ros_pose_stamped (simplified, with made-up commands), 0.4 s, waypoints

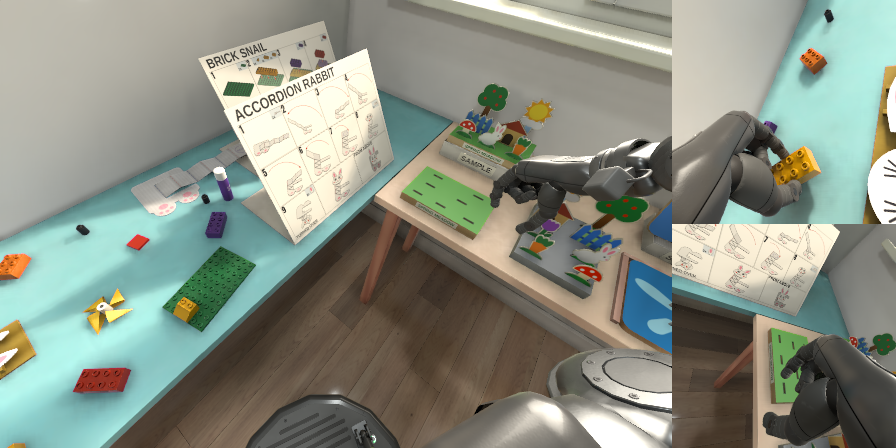R 300 -437 934, 0 0 -100, 100 0 0, 28, tips 15 17 124, 15 76 125, 6 44 74, -10 40 66, -21 39 60. L 496 598 784, 0 0 -100, -95 31 0, 14, tips 15 -26 124, 16 -67 125, 6 -44 69, -10 -40 61, -21 -40 55. Base. Camera 140 -30 1269, 56 -28 -78, -38 -92 6
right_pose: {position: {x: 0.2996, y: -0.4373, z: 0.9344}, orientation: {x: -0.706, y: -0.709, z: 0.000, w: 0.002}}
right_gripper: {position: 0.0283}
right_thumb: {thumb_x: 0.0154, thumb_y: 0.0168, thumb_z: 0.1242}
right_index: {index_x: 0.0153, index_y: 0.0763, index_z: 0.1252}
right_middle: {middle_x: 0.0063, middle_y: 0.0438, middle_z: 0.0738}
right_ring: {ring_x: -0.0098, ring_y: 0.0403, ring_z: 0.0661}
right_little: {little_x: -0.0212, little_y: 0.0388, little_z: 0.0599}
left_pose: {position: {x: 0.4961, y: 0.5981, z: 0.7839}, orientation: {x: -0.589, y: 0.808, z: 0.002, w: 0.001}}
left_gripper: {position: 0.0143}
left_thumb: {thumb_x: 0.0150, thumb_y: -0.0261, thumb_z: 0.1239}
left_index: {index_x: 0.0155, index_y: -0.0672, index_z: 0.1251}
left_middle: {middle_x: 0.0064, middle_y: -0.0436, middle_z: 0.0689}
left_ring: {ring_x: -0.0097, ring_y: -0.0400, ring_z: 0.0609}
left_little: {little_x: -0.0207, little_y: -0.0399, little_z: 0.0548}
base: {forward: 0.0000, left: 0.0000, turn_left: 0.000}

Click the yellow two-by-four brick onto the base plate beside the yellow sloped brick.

right_pose: {position: {x: 0.2992, y: -0.4377, z: 0.9344}, orientation: {x: -0.706, y: -0.709, z: -0.001, w: 0.003}}
right_thumb: {thumb_x: 0.0155, thumb_y: 0.0169, thumb_z: 0.1243}
right_index: {index_x: 0.0149, index_y: 0.0768, index_z: 0.1252}
right_middle: {middle_x: 0.0063, middle_y: 0.0438, middle_z: 0.0739}
right_ring: {ring_x: -0.0099, ring_y: 0.0404, ring_z: 0.0657}
right_little: {little_x: -0.0209, little_y: 0.0388, little_z: 0.0599}
left_pose: {position: {x: 0.4863, y: 0.4999, z: 0.8069}, orientation: {x: -0.663, y: 0.748, z: 0.002, w: -0.001}}
left_gripper: {position: 0.0000}
left_thumb: {thumb_x: 0.0161, thumb_y: -0.0416, thumb_z: 0.1197}
left_index: {index_x: 0.0178, index_y: -0.0506, index_z: 0.1202}
left_middle: {middle_x: 0.0064, middle_y: -0.0436, middle_z: 0.0654}
left_ring: {ring_x: -0.0097, ring_y: -0.0405, ring_z: 0.0574}
left_little: {little_x: -0.0208, little_y: -0.0399, little_z: 0.0521}
base: {forward: -0.0001, left: -0.0005, turn_left: -0.001}
